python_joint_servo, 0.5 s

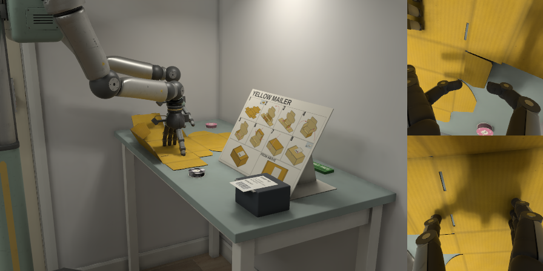R joints 18 -5 -21 65 -18 -83 -46, 529 -49 17, 1 0 -100, 8 100 1, 126, tips 0 -75 145, 23 74 147, 0 74 147, -23 74 147. L joints 33 -3 2 48 -22 -79 -64, 636 157 48, 2 -13 -99, -8 99 -13, 41, tips 0 29 128, 23 -103 129, 0 -29 130, -23 -102 129. Torso joints 923. Base. Camera -197 -1560 526, 47 84 -27, 87 -49 0
right.servo_j([0.322, -0.081, -0.360, 1.135, -0.322, -1.445, -0.808])
right.gripper.move(0.126)
right.move_thumb(0.000, -0.075, 0.145)
right.move_index(0.023, 0.074, 0.147)
right.move_middle(0.000, 0.074, 0.147)
right.move_ring(-0.023, 0.074, 0.147)
left.servo_j([0.581, -0.047, 0.031, 0.829, -0.380, -1.376, -1.120])
left.gripper.move(0.041)
left.move_thumb(0.000, 0.029, 0.128)
left.move_index(0.023, -0.103, 0.129)
left.move_middle(0.000, -0.029, 0.130)
left.move_ring(-0.023, -0.102, 0.129)
torso.move(0.923)
base.move(0.000, 0.000, 0.000)

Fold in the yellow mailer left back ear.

right.servo_j([0.324, -0.077, -0.367, 1.105, -0.319, -1.421, -0.811])
right.gripper.move(0.117)
right.move_thumb(0.000, -0.068, 0.148)
right.move_index(0.023, 0.072, 0.148)
right.move_middle(0.000, 0.071, 0.148)
right.move_ring(-0.023, 0.073, 0.147)
left.servo_j([0.638, -0.062, -0.021, 0.622, -0.263, -1.223, -1.191])
left.gripper.move(0.043)
left.move_thumb(0.000, 0.031, 0.129)
left.move_middle(0.000, -0.030, 0.130)
torso.move(0.922)
